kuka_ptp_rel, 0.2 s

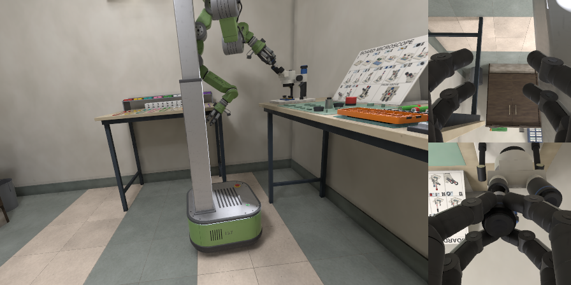R joints -65 -25 56 88 98 118 105, 399 93 1089, 71 -4 -70, 6 100 0, 4, tips 20 -9 145, 18 11 145, -18 7 144, -18 -7 145. L joints -9 -39 14 78 143 117 -127, -12 205 732, -67 8 -74, -11 -99 0, 50, tips 18 33 147, 18 -33 147, -18 -33 147, -18 33 147. Torso joints 843. Base. Camera -150 -1167 943, 11 96 -26, 99 -14 -8

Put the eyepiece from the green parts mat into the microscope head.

R: PTP_REL {A1 0.95, A2 0.67, A3 -1.96, A4 0.08, A5 1.71, A6 -2.99, A7 1.99}
R: GRIP(0.0)
R: SET_index({index_x 1.0, index_y 0.0, index_z 0.0})
L: GRIP(50.2)
